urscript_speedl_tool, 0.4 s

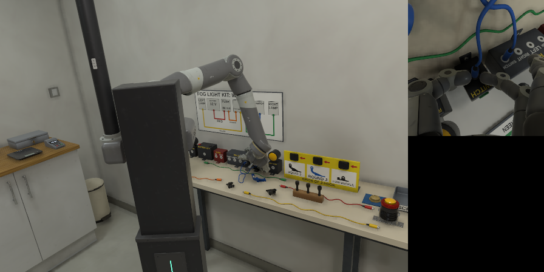R 226 693 1493, 3 67 74, -67 -54 51, 13, tips 0 -20 159, 30 98 175, 0 16 160, -30 98 175. Base. Camera 733, -3 31 95, 99 10 0

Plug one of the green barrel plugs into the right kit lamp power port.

speedl(in_tool([-0.001, 0.006, -0.028, 0.00, 0.00, 0.00]), a=5)
rq_move(215)
set_thumb([0.000, -0.011, -0.001])
set_index([0.000, 0.036, -0.027])
set_middle([0.000, 0.014, 0.000])
set_ring([0.000, 0.038, -0.028])
set_base([0.000, 0.000, 0.000])
